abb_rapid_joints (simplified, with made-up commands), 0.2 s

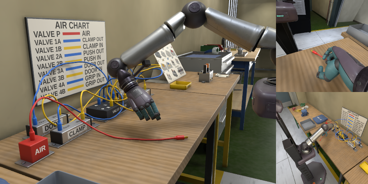R joints -3 67 32 64 -2 91 -98, 461 198 60, -34 -34 -88, -71 71 0, 14, tips 17 26 106, 17 68 107, 6 43 74, -10 40 66, -22 39 59. Torso joints 724. Base. Camera 126 967 366, 45 -86 -24, -89 -46 -2
MoveAbsJ [-2.8,67.5,32.2,64.1,-2.5,90.6,-97.7], v10, fine, tool0;
g_MoveTo 14.4;
Set_thumb [17.4,26.1,106.2];
Set_index [17.2,67.6,107.5];
Set_middle [6.4,43.3,74.0];
Set_ring [-9.9,40.2,66.2];
Set_little [-21.6,39.2,59.5];
Set_torso [723.9];
Set_base [0.0,0.0,0.0];

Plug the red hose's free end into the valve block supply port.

MoveAbsJ [-6.2,68.3,32.0,63.3,-9.0,95.0,-105.1], v80, fine, tool0;
g_MoveTo 14.8;
Set_thumb [16.7,25.5,107.0];
Set_index [17.0,67.5,107.4];
Set_middle [5.7,43.6,74.4];
Set_ring [-9.9,40.2,66.3];
Set_little [-21.6,39.6,59.2];
Set_base [-0.1,-0.1,0.0];
